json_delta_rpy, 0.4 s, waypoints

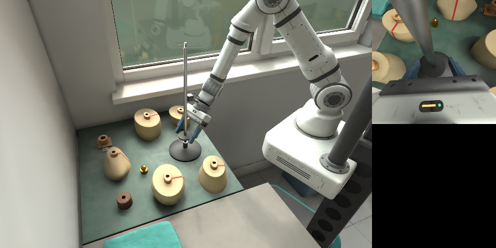R 400 398 85, 0 67 -74, 100 0 0, 74. Base. Camera -158 886 721, 59 -53 -61, -66 -75 0

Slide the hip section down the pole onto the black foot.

{"arm": {"position": {"x": 4.9, "y": -21.2, "z": 21.0}, "rotation": {"roll": 0.4, "pitch": -0.3, "yaw": -1.1}}, "base": {"forward": -0.2, "left": 0.0, "turn_left": 0.0}}
